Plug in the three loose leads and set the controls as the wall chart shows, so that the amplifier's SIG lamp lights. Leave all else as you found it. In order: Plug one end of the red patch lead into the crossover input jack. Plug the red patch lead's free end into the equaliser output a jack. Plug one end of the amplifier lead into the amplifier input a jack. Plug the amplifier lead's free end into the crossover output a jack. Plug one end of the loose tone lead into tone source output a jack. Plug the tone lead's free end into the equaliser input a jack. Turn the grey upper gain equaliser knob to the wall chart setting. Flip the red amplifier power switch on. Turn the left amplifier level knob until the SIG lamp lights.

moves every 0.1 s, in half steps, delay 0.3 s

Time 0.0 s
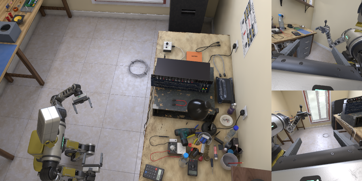C558 R400910372503507600600495498110e357964308 L376902454540507409408500460110e297942499

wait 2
L502496498498500500500
L507490497496500497500
L511482496492500497500
L514474492489502494500
L518468491485502493500
L520462491483502493500
L522454492481502492500
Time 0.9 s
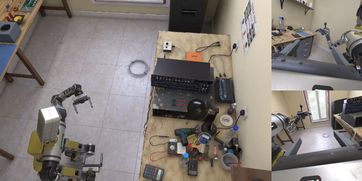C558 R400910372503507600600495498110e357964308 L378898453539501408408501461110e300943500

L523446494477502492500
L525442498473502493500
L524438502467502492500
L524432511463502493500
L527430519460502495500
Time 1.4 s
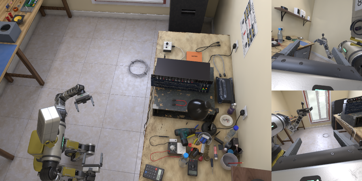C558 R401910372503507600600495498110e357964308 L384885451537480409407499463110e309943504

L530428526458502496500
L532428534454502498500
L537432541451504499500
L544436547451506503500e556510496
L550440548452506509500e555502498
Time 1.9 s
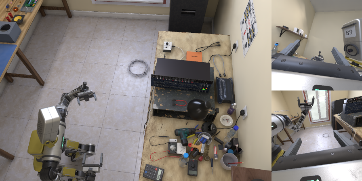C558 R401910372503507600600495498110e357964308 L392866457533446423406490467110e322946505

L559446545453506514500e558500496
L567452543452508518500e562496495
L577460536456510520500e564492495
L584468528461512525500e566486496
L593474515466512530500e566480496
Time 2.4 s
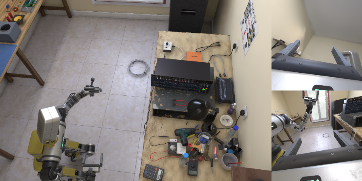C558 R401910372503507600600494498110e357964308 L407850469536420452407469483110e338946504

L597482502469512535500e564476493
L600490488474514540500
L601498472482514543500
L599504459488514545500e560458497
L593510446494516546500e558454494
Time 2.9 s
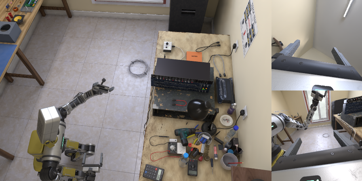C558 R401910372503507600600494498110e357964308 L433844471556422471420440507110e356940502

L585518434500516547500e552448495
L574526428505516550500e545444496
L567536425511516551500e542440495
L555544423515514552500e537436497
L544552425517514552500e533434496
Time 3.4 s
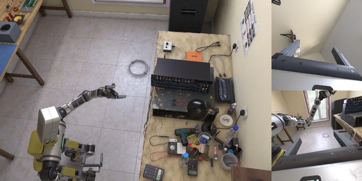C558 R400910372503507600600494498110e357964308 L457847456579451464455413519110e371927501

L533562431521514555500e527436495
L522570437522514557500e521432496
L510576447522512557500e517432495
L499582463522508559500e511434498
Re502502498 L488586477521506561500e507438495
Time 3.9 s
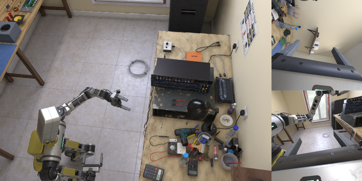C558 R400910372503507600600494498110e357964308 L468863436586501449505400506110e380909499

L479586492519502560500e500442498
L471582505517498560500e498448498
L462574517516494558500e494450499
L459566525514492555500e494456497
L455554533513490553500e492458497
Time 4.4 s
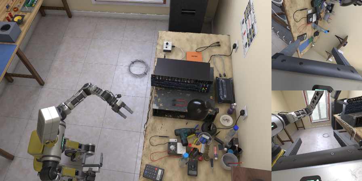C558 R400910372503507600600494498110e356963308 L465885431568555451557419488110e381893498

L453546536511490551500e492460497
L452536538510490547500e490464498
L453526536509488542500e490468498
L453518534507488538500e490470498
L457512533506490534500e492476499
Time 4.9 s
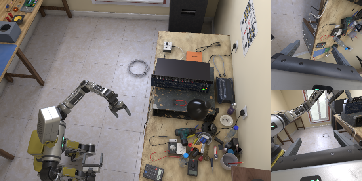C558 R400910372503507600600494498110e357964308 L452900440536586464589457487110e379882498

L460506531507490530500e492478499
L464504528506490525500e492478499
L469500523504492523500e492482499
L474498520503494519500e494486499
L479496516501496514500e494488499
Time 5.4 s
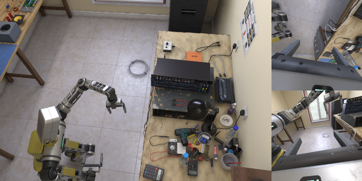C558 R401910372503507600600494498110e357964308 L441903448512595472599486495110e376875498

L483498513502496511500e496492499
L488498508503496507500e498494500
L495498503501498504500e498496500
hold
L500502500
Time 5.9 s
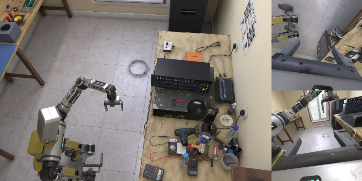C558 R401910372503507600600495498110e357964308 L435902452501597474600499500110e375873498

hold
hold
R500498500 L500498500
R500492500e502494500 L500492500e500492500
R500482500e500482500 L500482500e500482500
R500470500e498470502 L500470500e500470502
